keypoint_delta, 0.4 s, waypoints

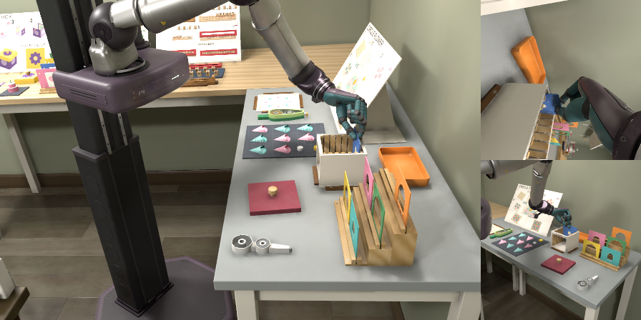R 261 546 1023, 4 65 -76, 98 -17 -10, 0, tips 15 42 124, 16 54 125, 6 45 63, -10 43 56, -22 42 51. Base. Camera 669, -4 50 86, 100 8 0

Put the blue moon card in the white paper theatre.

R499508499501501501501501501t501505498i501495498m500500500r500500500l500500500 B500500500
